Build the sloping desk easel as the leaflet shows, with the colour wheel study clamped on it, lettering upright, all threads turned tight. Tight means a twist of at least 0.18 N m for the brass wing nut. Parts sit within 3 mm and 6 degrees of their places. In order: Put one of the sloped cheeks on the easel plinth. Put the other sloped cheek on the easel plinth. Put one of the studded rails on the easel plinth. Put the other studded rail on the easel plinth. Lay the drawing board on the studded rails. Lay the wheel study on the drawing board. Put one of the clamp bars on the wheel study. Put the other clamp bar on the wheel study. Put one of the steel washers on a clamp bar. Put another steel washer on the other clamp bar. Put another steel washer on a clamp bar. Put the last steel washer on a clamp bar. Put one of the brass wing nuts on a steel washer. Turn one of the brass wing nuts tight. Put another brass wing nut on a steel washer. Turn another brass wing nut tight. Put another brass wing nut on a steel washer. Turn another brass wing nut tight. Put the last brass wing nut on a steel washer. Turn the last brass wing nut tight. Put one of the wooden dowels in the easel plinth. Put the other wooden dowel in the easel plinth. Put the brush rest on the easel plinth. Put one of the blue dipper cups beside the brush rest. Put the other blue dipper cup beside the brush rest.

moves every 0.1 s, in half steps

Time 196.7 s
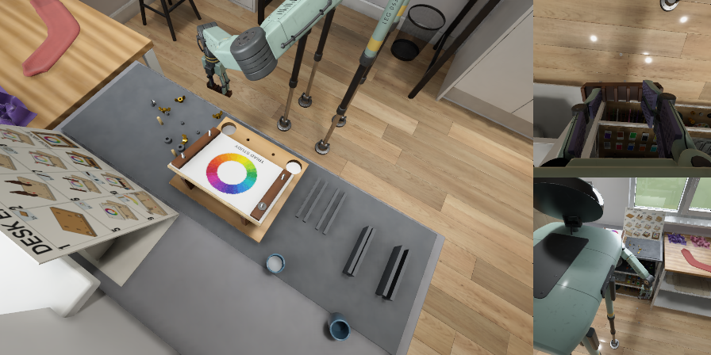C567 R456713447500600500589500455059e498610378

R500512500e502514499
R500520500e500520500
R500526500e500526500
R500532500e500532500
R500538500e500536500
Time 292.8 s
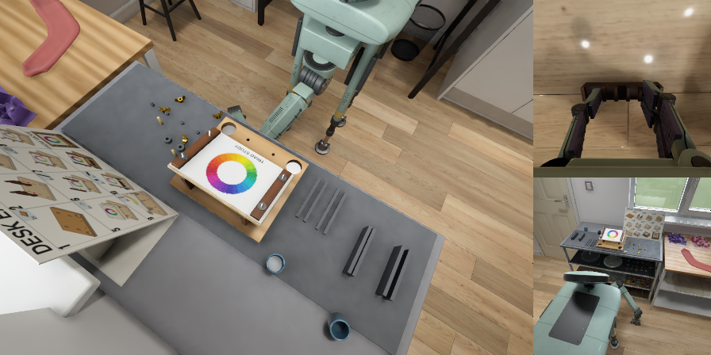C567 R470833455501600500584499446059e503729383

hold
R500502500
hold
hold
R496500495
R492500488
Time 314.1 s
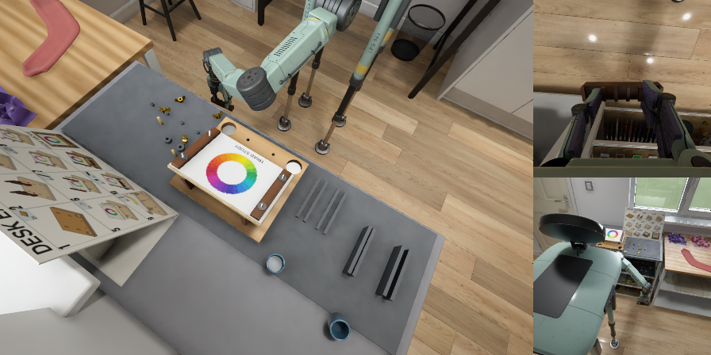C567 R457737447500600500589500454059e500638377

R500458500e501458502
R500452500e500454500
R500454500e500454500
R500456500e500456500
R500456500e500456500
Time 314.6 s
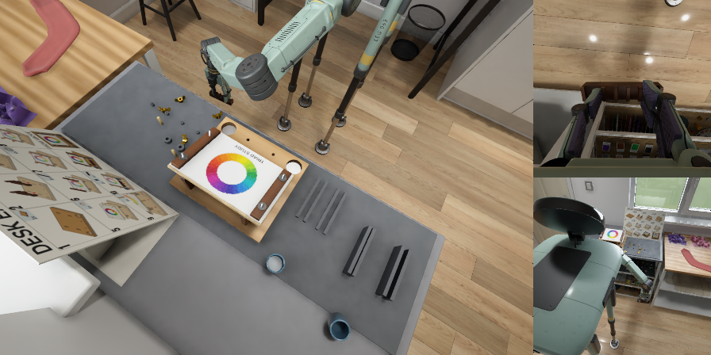C567 R457726447500600500589500454059e500627377

R500456500e500456500
R500458500e500456500
R500462500e499460503
R500468500e499464503
R500474500e499472503
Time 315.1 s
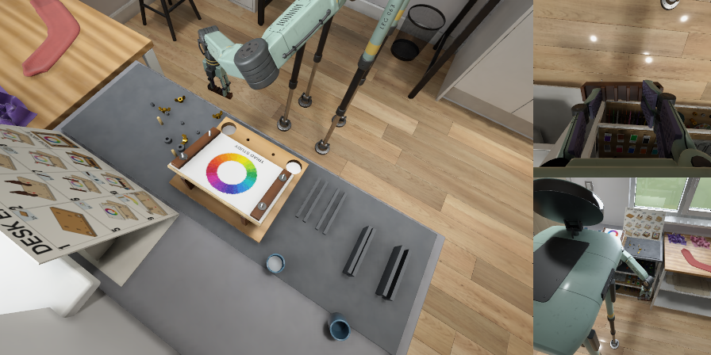C567 R457715447500600500589500454059e500616377

R500482500e501480502
R500488500
hold
hold
hold
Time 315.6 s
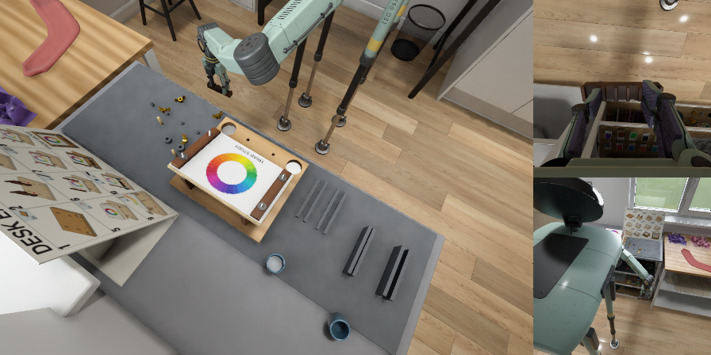C567 R457713447500600500589500454059e500613377

R500494500
R498476501500498500500
R499452503
R497422503500496500500
R496400506
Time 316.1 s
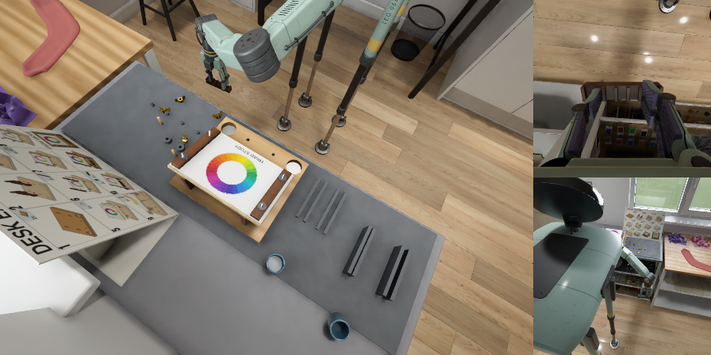C567 R456703447500600500590500456059e500608376

R494386506500496500500
R494378506499494498500
R495374504499494498500
R492376501499496498500e504440492
R487378494500496500500
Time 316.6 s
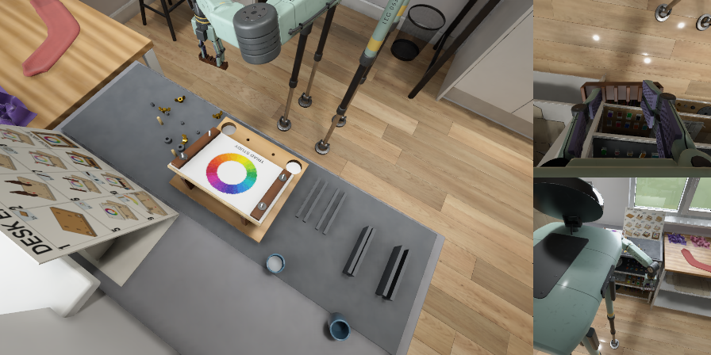C567 R455672448500600500591500459059e501591373

R481380481
R470386461
R462398443499502498500
R452414425499504498500
R448428414500506500500
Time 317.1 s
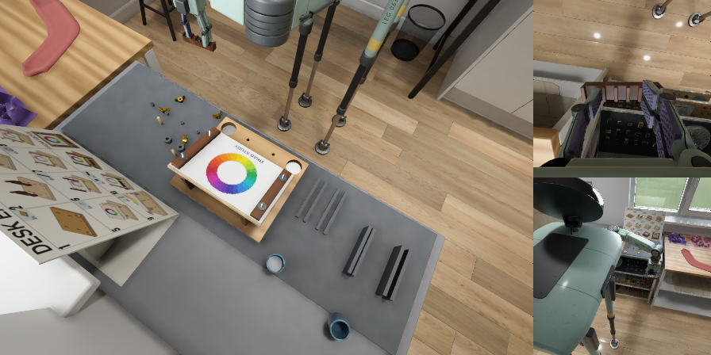C567 R447644437500600500591500459059e506578369

R443442405498506501500
R441452399498506501500
R443458399498508501500
R441458398498508501500
R441458399498508501500
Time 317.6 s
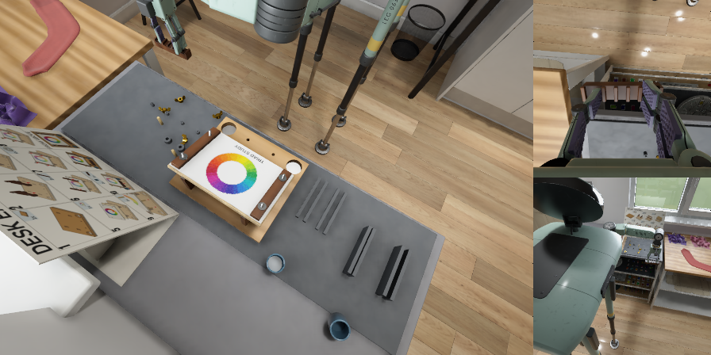C567 R432631411500600500588500453059e511574367

R441460399498508501500
R443464399498508501500
R448476406498506501500
R460508429497504503500
R473538456
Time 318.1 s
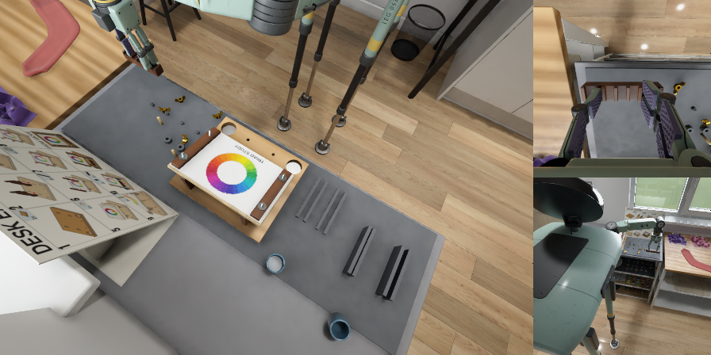C567 R419624387500600500585500448059e507573370

R487548481498502501500
R496542493
R500524500
hold
hold
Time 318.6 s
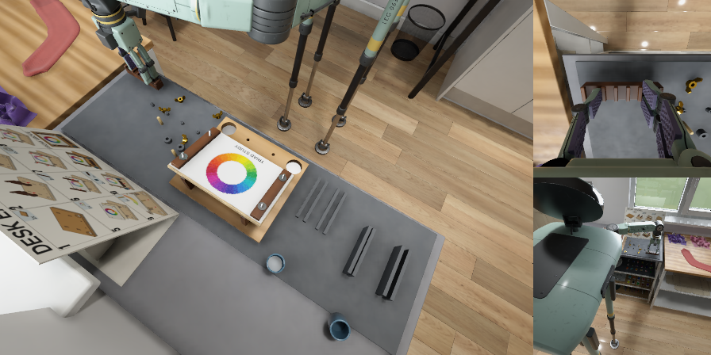C567 R417633385500600499585499447059e506577370

hold
R497510499
R497520499
R497520499501500502500
R499512498
hold
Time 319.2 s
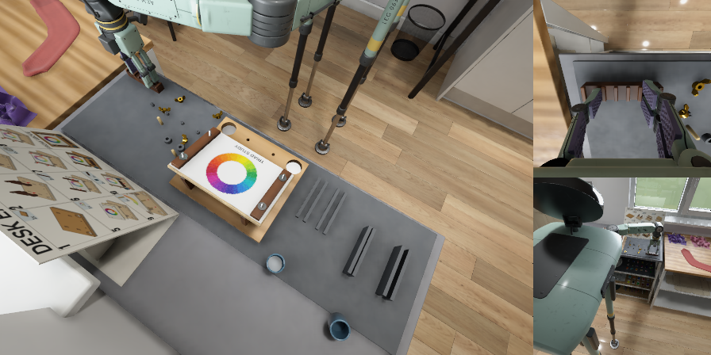C567 R417636384499600499585500447059e506579369

R500502500
hold
hold
R500500500500500500511
hold
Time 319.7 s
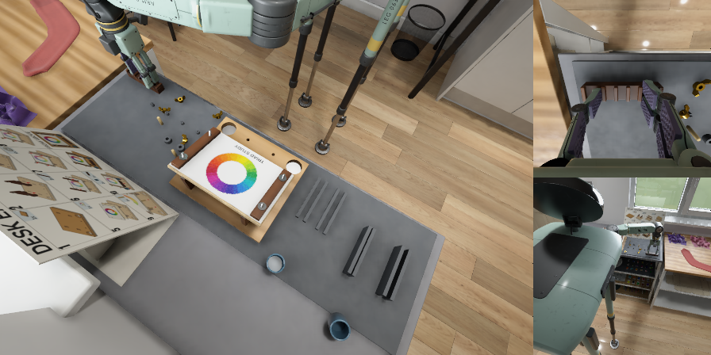C567 R417636384499600499585500447061e506579369

hold
hold
hold
hold
R500480500
R503464503
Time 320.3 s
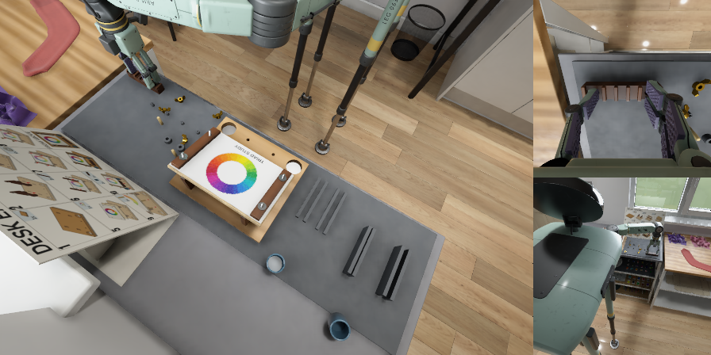C567 R417635384499600499585500447070e506578369

R510462518
R521476537500498500500
R536508564
R550536587500496500500
R559552601e516526484
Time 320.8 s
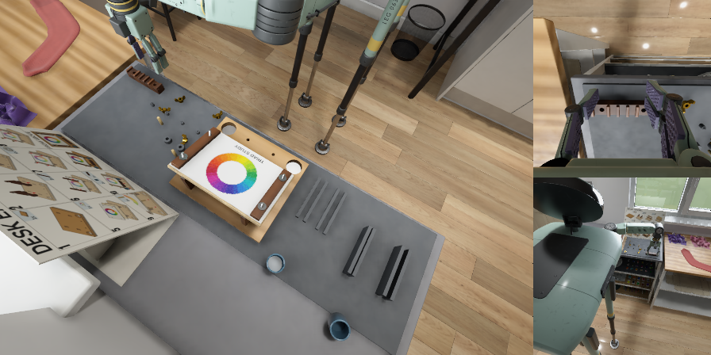C567 R424633397499600499586500448070e510576367

R561554602501496497500e506526492
R559556602501496497500
R560556604502494499500
R559552601502494499500
R559552601502496499500
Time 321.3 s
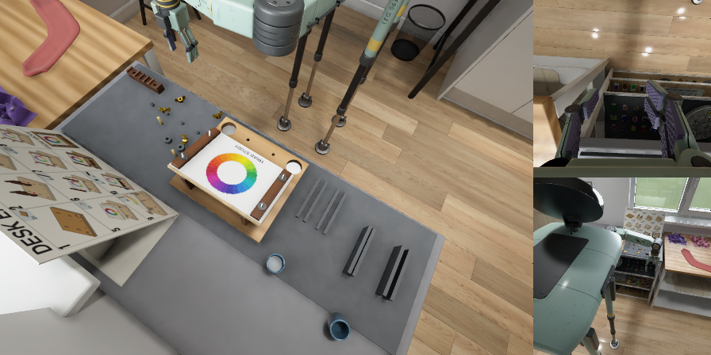C567 R440648424499600499588500452070e509581367

R559554602502496499500
R558558597
R546578573502498499500
R529602543502498499500
R520622521e487572513
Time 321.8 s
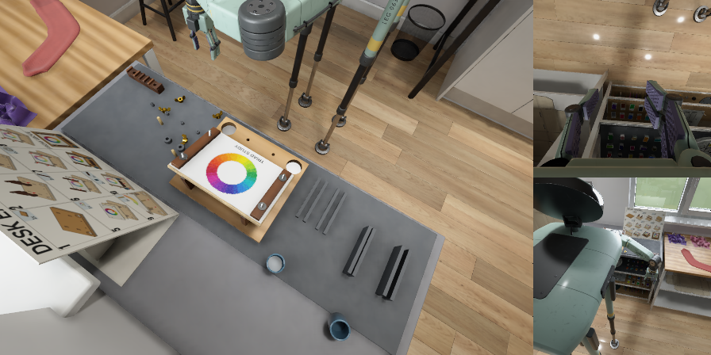C567 R452667445499600499589500455070e502590371

R511626509
R509628503
R509628503
R509622503
R509610503
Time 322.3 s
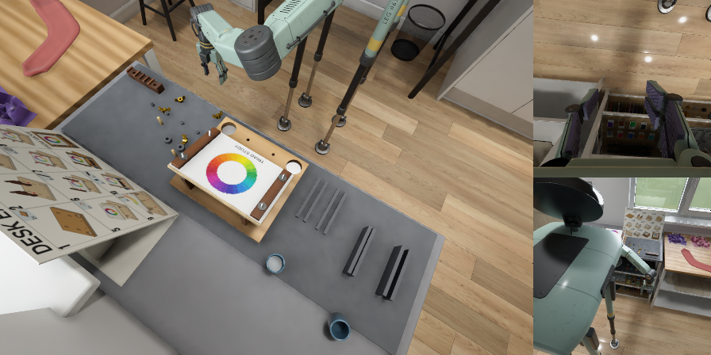C567 R455700446500600500589500455070e501608375

R504578501
R504554501
R502526499
hold
hold
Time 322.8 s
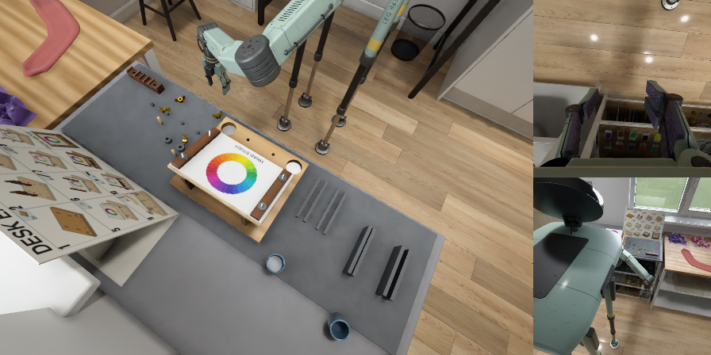C567 R456713447500600500589500455070e501615377

hold
hold
R500502500e504508499
R500506500e504512499
R500512500e500516500
R498518501e500520500
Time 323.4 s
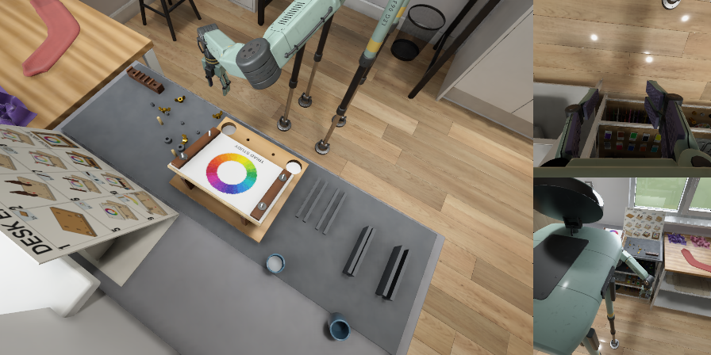C567 R456715447499600500589500455070e501617377

R500526500e500526500
R500534500e500532500
R500540500e500540500
R500544500e500544500
R500548500e501546502
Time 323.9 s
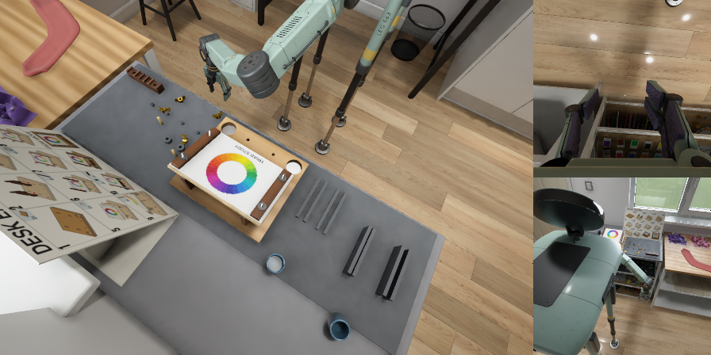C567 R456725447499600500589500455070e501626377

R500550500e499546503
R500548500e499544503
R500544500e500542500
R500540500e500540500
R500540500e500540500
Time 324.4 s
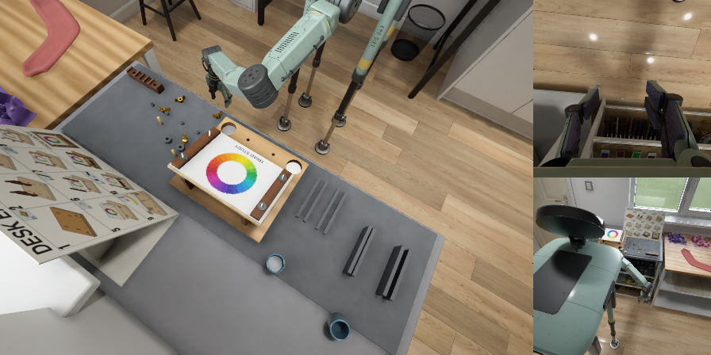C567 R456737447499600500589500455070e501638377

R500538500e500540500
R500542500e500542500
R500538500e500540500
R500538500e500540500
R500542500e500542500
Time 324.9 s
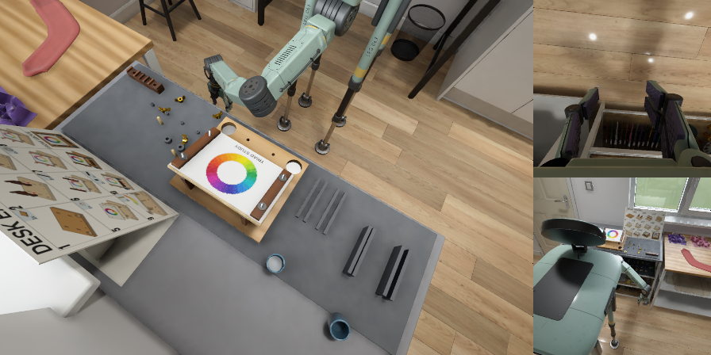C567 R456747447499600500589500455070e501648377

R500542500e500542500
R500540500e500540500
R500540500e500540500
R500542500e500540500
R500542500e500540500
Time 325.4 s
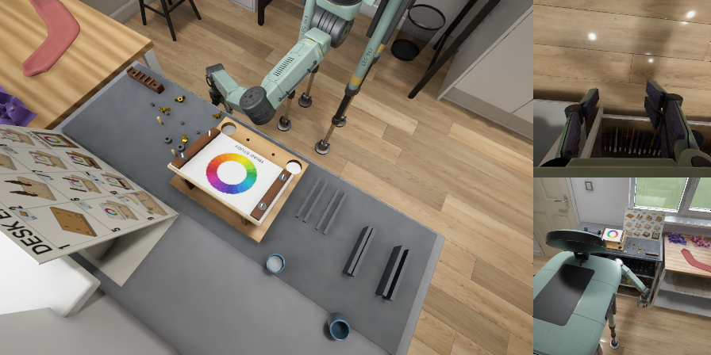C567 R456758447499600500589500455070e501659377

R500538500e500538500
R500538500e500538500
R500534500e500536500
R500538500e500538500
R500540500e500540500
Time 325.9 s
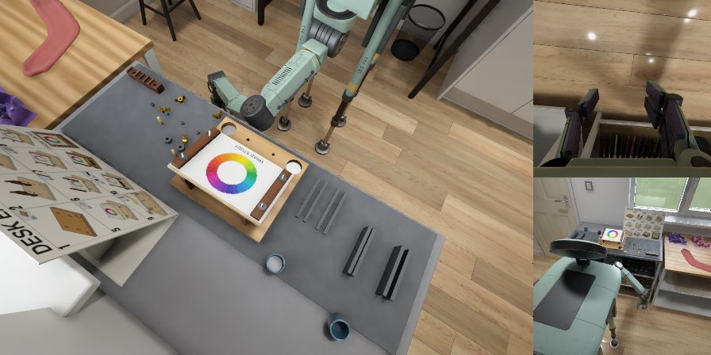C567 R456768447499600500589500455070e501669377

R500542500e500542500
R500540500e500540500
R500540500e500540500
R500538500e500538500
R500540500e500540500
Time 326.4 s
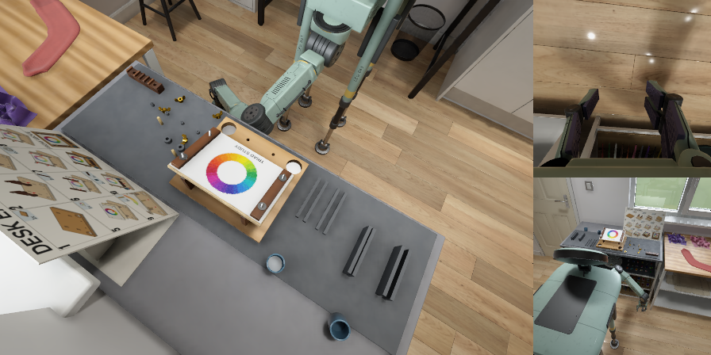C567 R456779447499600500589500455070e501679378

R500538500e500540500
R500536500e500538500
R500536500e500538500
R500540500e500538500
R500540500e500540500
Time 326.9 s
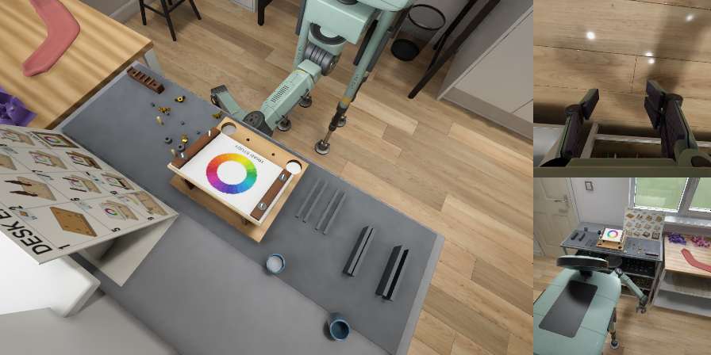C567 R456789447499600500589500455070e501690377

R500538500e500538500
R500538500e500538500
R500538500e500538500
R500538500e500538500
R500538500e500538500
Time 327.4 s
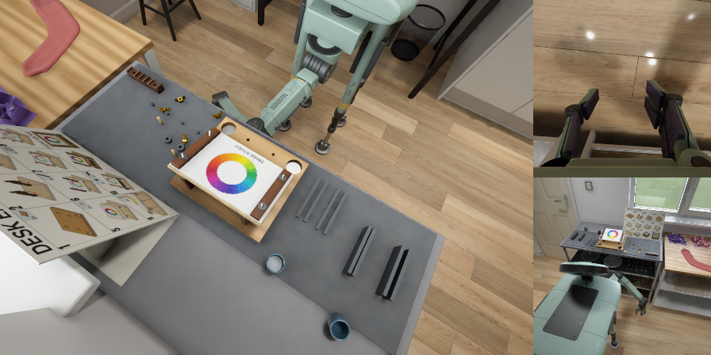C567 R456799447499600500589500455070e501700377

R500536500e500538500
R500538500e500538500
R500538500e500538500
R500538500e500538500
R500536500e499538498
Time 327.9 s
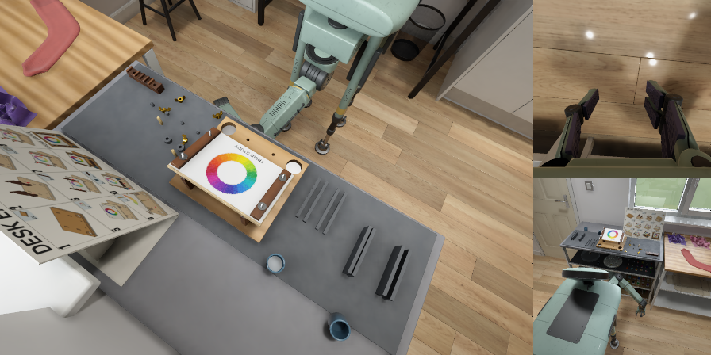C567 R456809447499600500589500455070e501710377

R500528500e499534496
R500522500e501530497
R500514500e500516500
Re500506500
hold
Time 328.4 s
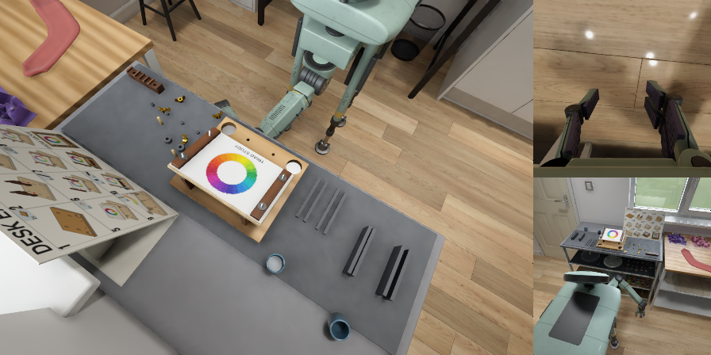C567 R456813447499600500589500455070e501715377

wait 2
R500502500
R500502500500500500460
R487506498496502501460
R466512492491502505460
R441522488485504507460
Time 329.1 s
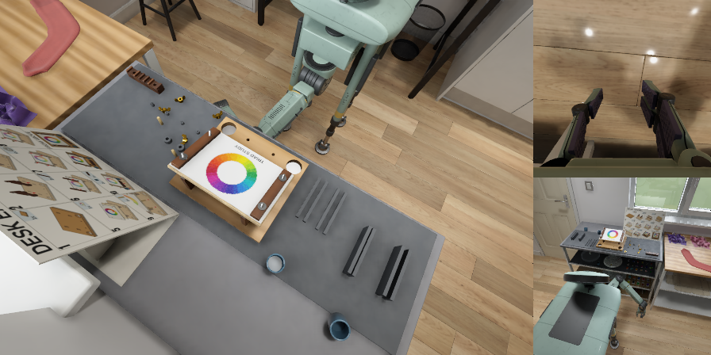C567 R453814446498600497589500454054e499716379

R422530482480504511461
R407534480477506514500
R405534479475508515500
R405534479475506515500
R409536480477506514500
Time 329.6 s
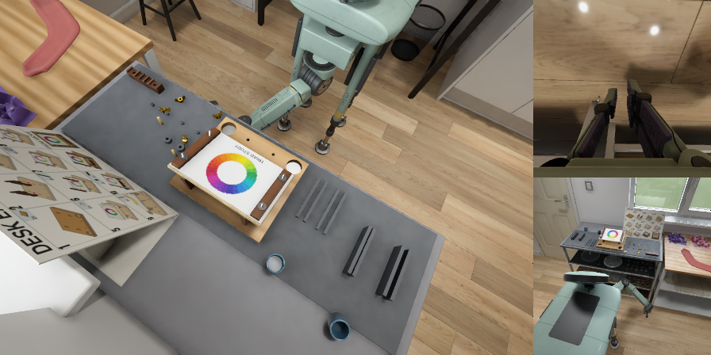C567 R430822441487597478586500450015e487718394

R422534480485504511500
R439532482492502507500
R453526486497502503500
R463524489
R476516491
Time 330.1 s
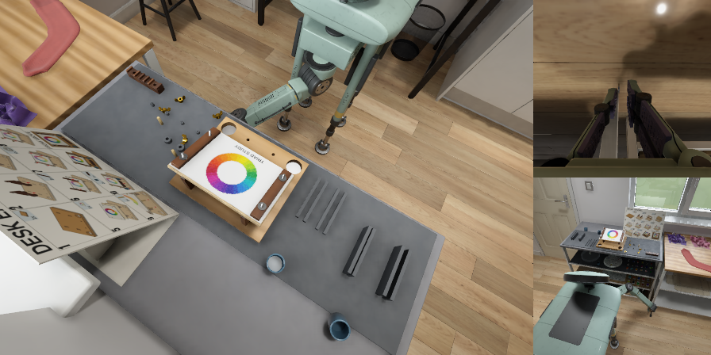C567 R414830437482594471585500448015e483722406

hold
R498502501
hold
hold
R499508498498500501500
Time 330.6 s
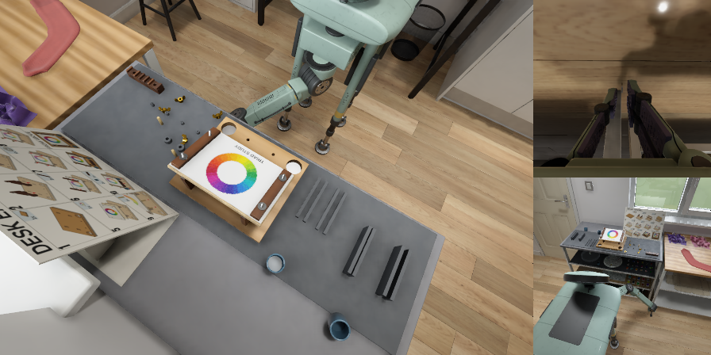C567 R413831436482594471585500447015e483723407

R496518493
R494524494
R496520493
R498516494
R498512494
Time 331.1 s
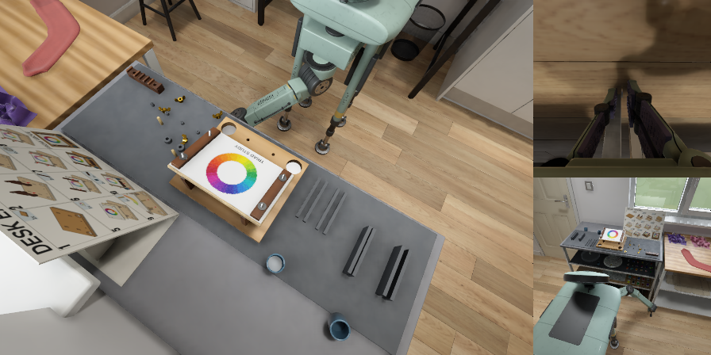C567 R412836434482594470585500447015e483726409

R497508499501498502500
hold
R500500500500500500500
hold
R500500500500500500485
hold
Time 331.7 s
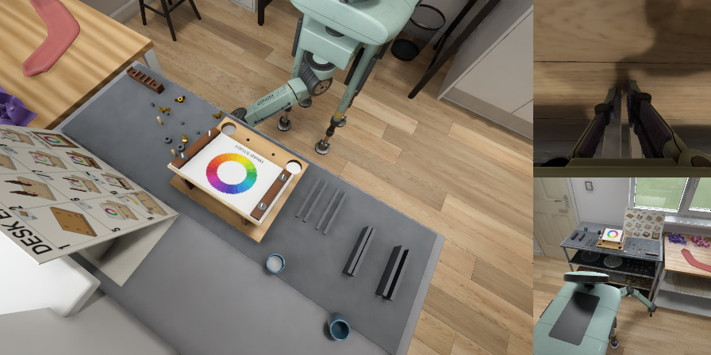C567 R412836434482594470585500448012e483727410

hold
hold
hold
hold
hold
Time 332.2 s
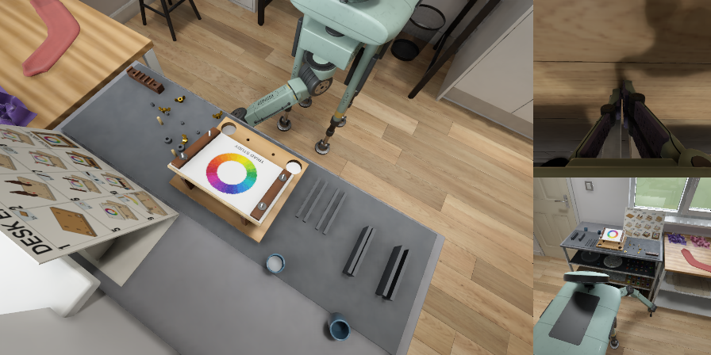C567 R412836434482594470585500448001e483727410

hold
hold
hold
R500490500
R503480501
R513468506
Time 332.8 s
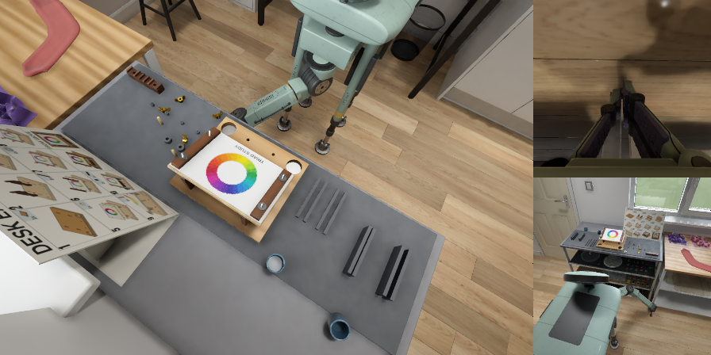C567 R412834435481594470585500448001e483725409

R527462512
R549458515
R569458517
R585460520503498497500e523476444
R591464520508498493500
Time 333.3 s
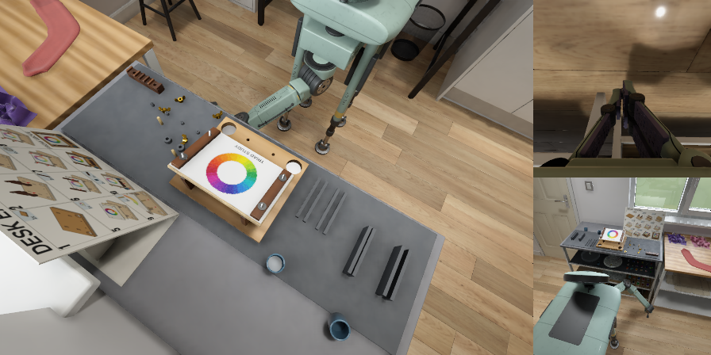C567 R429823439482594472586501448001e486718397

R592466522517496488500
R592466524524494484500
R589468525530492482500
R584470525532492481500
R570476521527492485500
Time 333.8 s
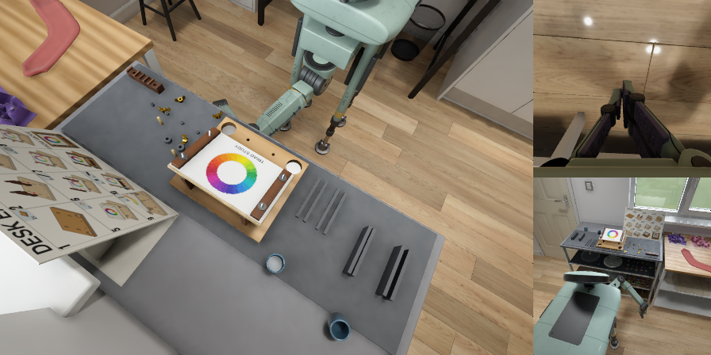C567 R452814445496600493588501453001e497715381

R549484515519494487500
R527492510510498492500
hold
hold
hold
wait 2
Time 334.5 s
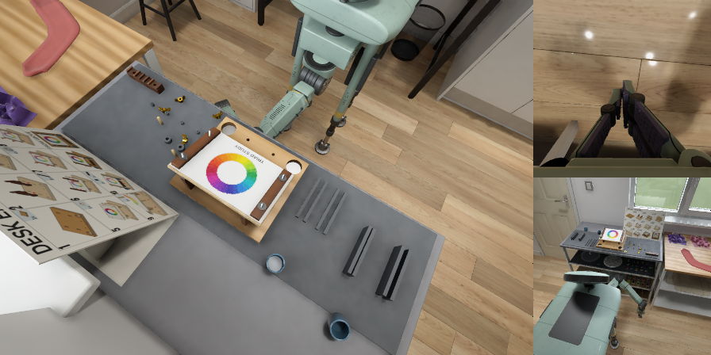C567 R456813447500600499589500454001e501715377

R500496500
R500490500e504494499
R500484500e504488499
R500478500e502478499
R500472500e500470500
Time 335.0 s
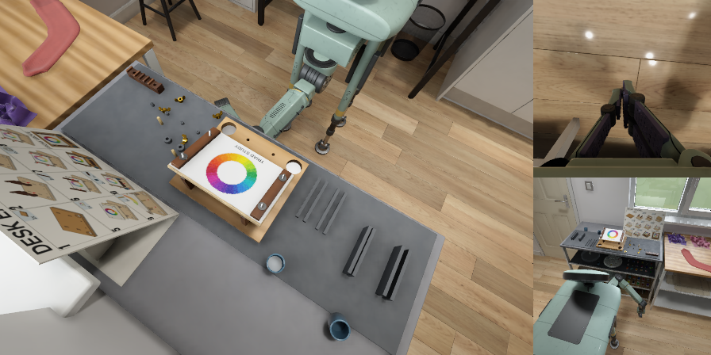C567 R456809447500600499589500454001e501713377

R500462500e500462500
R500458500e500458500
R500452500e499452498
R500446500e499450498
R500448500e501452497
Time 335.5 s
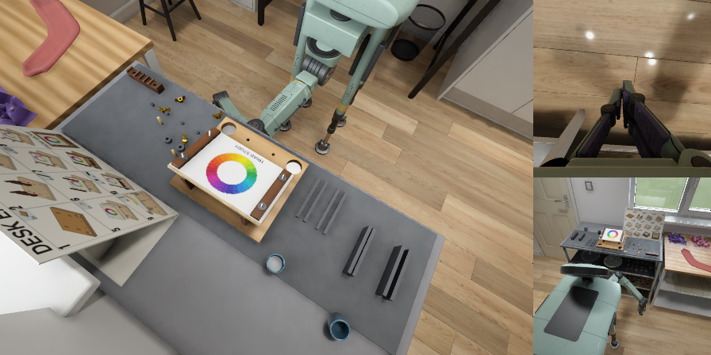C567 R456796447500600499589500454001e501701377

R500452500e500454500
R500454500e500454500
R500456500e500454500
R500454500e500454500
R500454500e500452500
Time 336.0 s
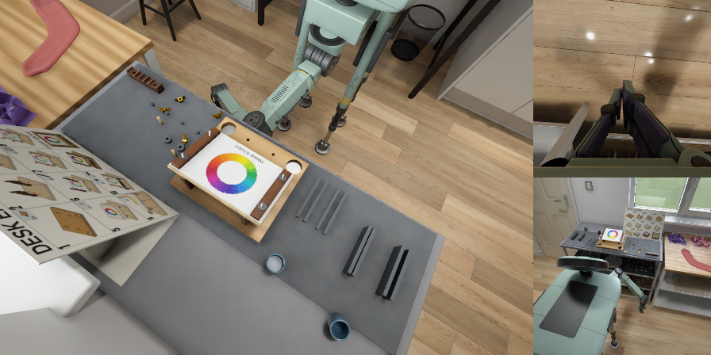C567 R456784447500600499589500454001e501689377

R500454500e500454500
R500454500e500452500
R500454500e500454500
R500456500e500456500
R500456500e500456500
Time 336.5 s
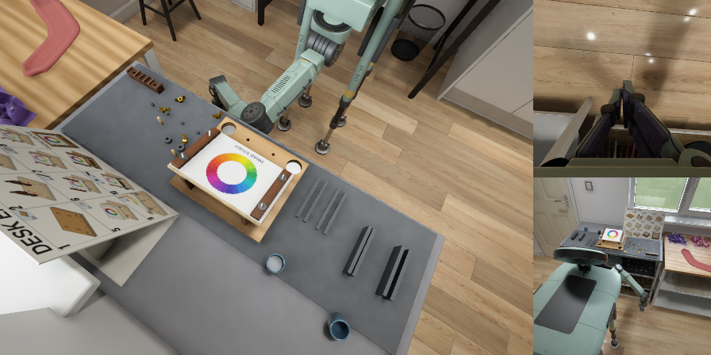C567 R456772447500600499589500454001e501677377

R500456500e500454500
R500454500e500452500
R500454500e500454500
R500454500e502454499
R500454500e502454499
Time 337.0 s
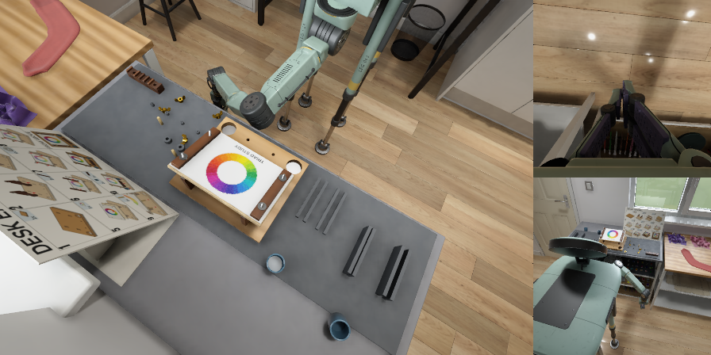C567 R456760447500600499589500454001e501665377

R500452500e500452500
R500452500e499452498
R500458500e500458500
R500458500e500458500
R500460500e500458500
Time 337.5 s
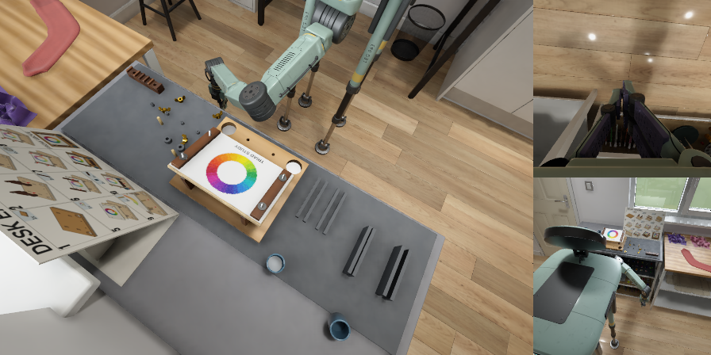C567 R456748447500600499589500455001e501653377

R500456500e500456500
R500456500e500456500
R500454500e502454499
R500458500e500456500
R500458500e500456500
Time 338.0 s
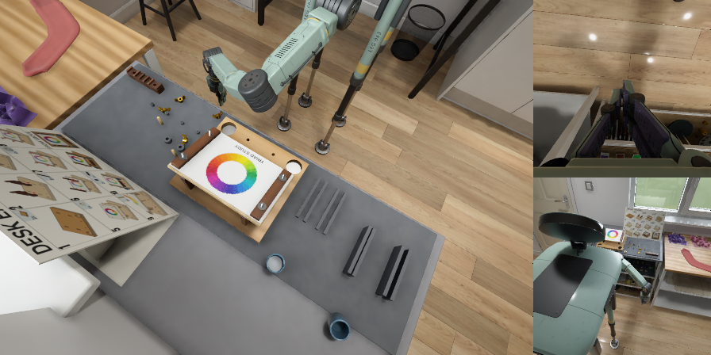C567 R456737447500600499589500454001e501641377

R500456500e500456500
R500454500e502456499
R500454500e500454500
R500454500e500454500
R500456500e500454500
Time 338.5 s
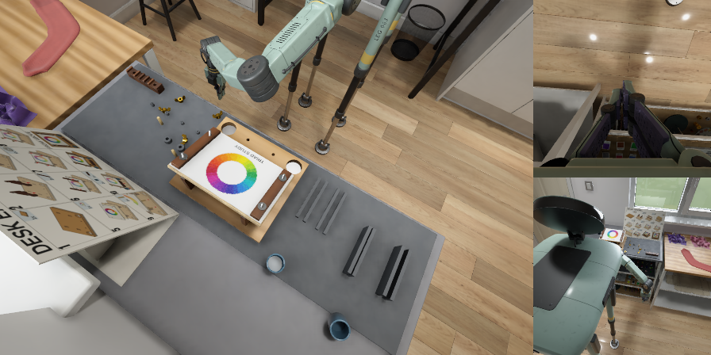C567 R456725447500600499589500454001e501630377

R500454500e500452500
R500458500e500456500
R500460500e500458500
R500468500e501464502
R500474500e501472502
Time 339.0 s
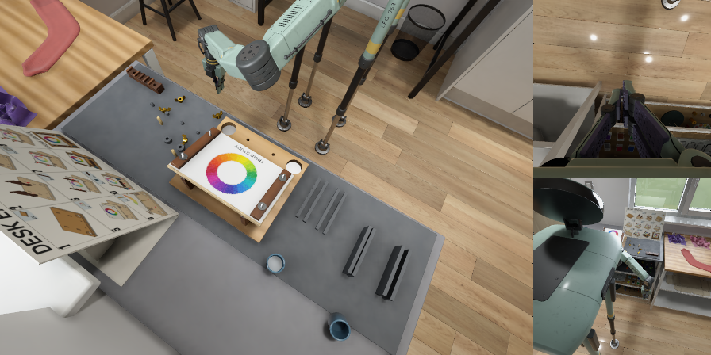C567 R456715447500600499589500455001e501618377

R500482500e500480500
R500488500e500490500
Re500494500
hold
hold
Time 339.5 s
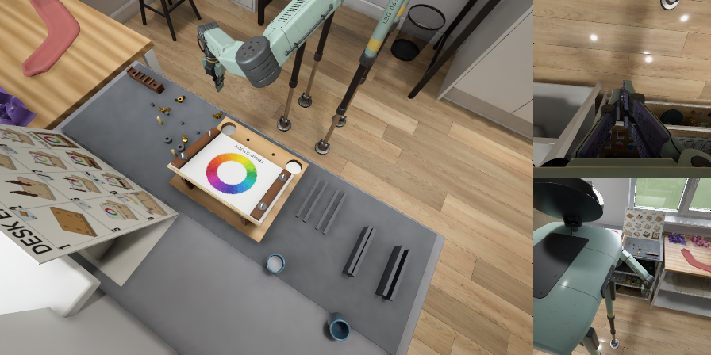C567 R456713447500600499589500454001e501615377

R498494501500498500500
R498476501500492500500
R497452503500486500500
R497422505500476500500
R496400508502468499500
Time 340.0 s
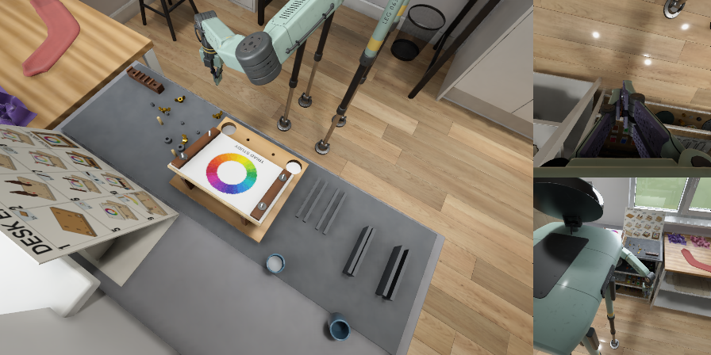C567 R456701448499600500594501467001e501611376

R494386506501462497500
R494378506499460498500
R493374504499460498500
R493378498499460498500e501452491
R492380484499456498500
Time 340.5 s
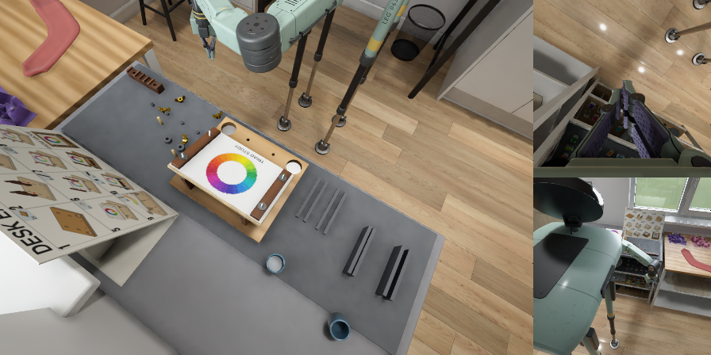C567 R454669448500600500600500502001e502598372

R492384465500454500500
R491392440500454500500
R492410420501456497500
R491426402501458497500
R491444391499462498500
